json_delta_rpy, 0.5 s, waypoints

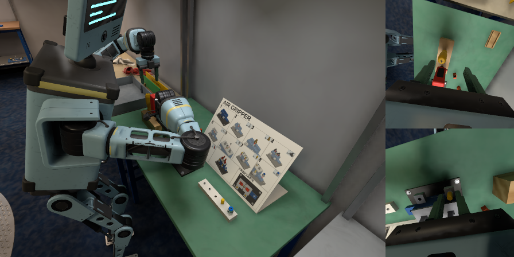R 350 -51 952, -1 0 -100, -21 98 0, 28. L 346 259 1115, 0 0 -100, 98 21 0, 69. Base. Camera 165 -822 1578, 31 75 -58, 93 -36 3

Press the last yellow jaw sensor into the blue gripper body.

{"right": {"position": {"x": 25.4, "y": -73.9, "z": 60.0}, "rotation": {"roll": 0.4, "pitch": -0.2, "yaw": 0.0}}, "left": {"position": {"x": -0.5, "y": -0.4, "z": -0.6}, "rotation": {"roll": 0.6, "pitch": 0.3, "yaw": 0.1}}, "base": {"forward": 0.4, "left": 0.7, "turn_left": 0.0}}
